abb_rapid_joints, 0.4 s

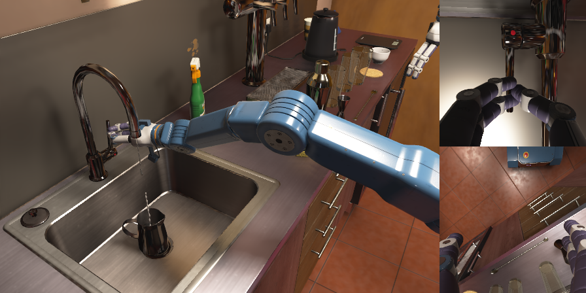R joints 161 0 84 0 -76 -90, 545 -225 1133, 0 0 -100, 0 100 0, 126, tips 0 -75 146, 12 74 147, -12 74 147. L joints 121 42 57 -159 -28 47, 727 736 1034, 70 69 -18, -69 72 10, 0, tips 0 7 144, 12 -3 146, -12 2 143. Torso joints 665. Camera -187 785 1566, 77 -31 -56, -38 -92 -1
T_ROB_R: MoveAbsJ [160.6,0.0,84.1,0.0,-75.6,-90.0], vmax, fine, tool0;
T_ROB_R: g_MoveTo 126.1;
T_ROB_R: Set_thumb [0.0,-74.9,145.6];
T_ROB_R: Set_index [11.5,73.6,146.7];
T_ROB_R: Set_middle [-11.5,73.6,146.7];
T_ROB_L: MoveAbsJ [121.4,42.4,57.5,-159.5,-28.0,47.1], vmax, fine, tool0;
T_ROB_L: g_MoveTo 0.0;
T_ROB_L: Set_thumb [0.0,6.8,144.2];
T_ROB_L: Set_index [11.5,-3.3,146.0];
T_ROB_L: Set_middle [-11.5,1.9,142.7];
Set_torso [665.2];

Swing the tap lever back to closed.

T_ROB_R: MoveAbsJ [160.1,-0.1,83.5,0.1,-75.7,-90.0], vmax, fine, tool0;
T_ROB_L: MoveAbsJ [118.6,41.5,52.7,-157.9,-25.0,47.1], vmax, fine, tool0;
T_ROB_L: Set_thumb [0.0,5.5,143.1];
T_ROB_L: Set_index [11.5,-1.3,145.6];
T_ROB_L: Set_middle [-11.5,-5.1,146.7];
